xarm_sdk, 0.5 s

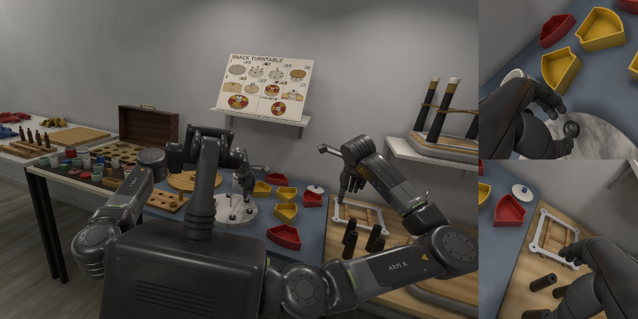R 539 -389 194, 0 0 -100, 92 -39 0, 96, tips 15 -12 123, 21 106 124, 4 106 125, -13 107 122, -28 104 102. L 665 -39 63, 0 0 -100, -98 18 0, 32, tips 15 -23 124, 24 -70 125, 6 -70 126, -10 -40 66, -21 -39 60. Base. Camera -282 -138 594, 92 14 -37, 18 -98 8
right.set_servo_cartesian([539.4, -389.0, 193.7, 179.8, -0.1, 66.9])
right.set_gripper_position(850)
right.move_thumb(15.0, -12.0, 123.1)
right.move_index(21.1, 105.6, 124.2)
right.move_middle(4.0, 106.3, 125.3)
right.move_ring(-12.5, 106.7, 121.6)
right.move_little(-28.1, 104.4, 102.2)
left.set_servo_cartesian([665.4, -39.3, 62.9, -179.8, 0.2, -100.6])
left.set_gripper_position(286)
left.move_thumb(15.0, -23.1, 124.4)
left.move_index(24.1, -70.4, 125.4)
left.move_middle(6.1, -70.2, 125.6)
left.move_ring(-9.6, -40.2, 66.0)
left.move_little(-21.2, -39.1, 59.7)
base.move(0.0, 0.0, 0.0)

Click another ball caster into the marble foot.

right.set_servo_cartesian([539.6, -389.2, 193.2, 179.8, -0.1, 66.9])
right.move_thumb(14.9, -12.0, 123.1)
left.set_servo_cartesian([666.0, -39.3, 60.7, -179.8, 0.2, -100.6])
left.set_gripper_position(87)
left.move_thumb(15.1, -34.4, 124.4)
left.move_index(23.2, -58.3, 125.5)
left.move_middle(6.1, -57.4, 125.6)
left.move_ring(-10.6, -40.2, 66.0)
left.move_little(-20.7, -39.4, 59.1)
base.move(0.0, -0.2, 0.0)
